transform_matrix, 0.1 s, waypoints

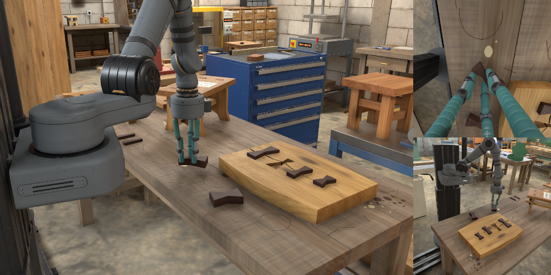R 398 294 53, 0 -1 -100, 53 85 -1, 30. Base. Camera 72 -774 534, 32 88 -35, 94 -34 0
matrix: -0.849 0.528 0.001 0.398 0.528 0.849 -0.009 0.294 -0.006 -0.007 -1.000 0.053; gripper: 0.030
base: 0.000 0.000 0.000

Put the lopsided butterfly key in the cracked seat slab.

matrix: -0.512 0.859 -0.005 0.453 0.859 0.512 -0.017 0.272 -0.012 -0.013 -1.000 0.095; gripper: 0.020
